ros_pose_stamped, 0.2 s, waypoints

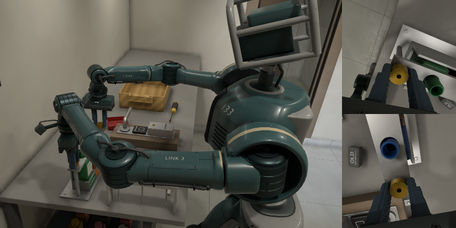R 571 -228 153, 1 1 -100, 100 2 1, 25. L 572 22 153, 0 1 -100, 15 -99 -1, 25. Base. Camera 208 733 748, 8 -88 -47, -99 -12 6
right_pose: {position: {x: 0.5714, y: -0.2276, z: 0.1535}, orientation: {x: 0.700, y: 0.714, z: 0.004, w: 0.001}}
right_gripper: {position: 0.0255}
left_pose: {position: {x: 0.5722, y: 0.0220, z: 0.1527}, orientation: {x: -0.997, y: -0.073, z: -0.001, w: 0.003}}
left_gripper: {position: 0.0255}
base: {forward: 0.0000, left: 0.0000, turn_left: 0.000}

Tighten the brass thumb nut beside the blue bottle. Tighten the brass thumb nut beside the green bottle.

right_pose: {position: {x: 0.5704, y: -0.2280, z: 0.1535}, orientation: {x: 0.850, y: 0.527, z: 0.006, w: -0.002}}
right_gripper: {position: 0.0000}
left_pose: {position: {x: 0.5721, y: 0.0219, z: 0.1527}, orientation: {x: -0.985, y: 0.170, z: -0.001, w: 0.005}}
left_gripper: {position: 0.0005}
base: {forward: -0.0001, left: 0.0000, turn_left: 0.000}
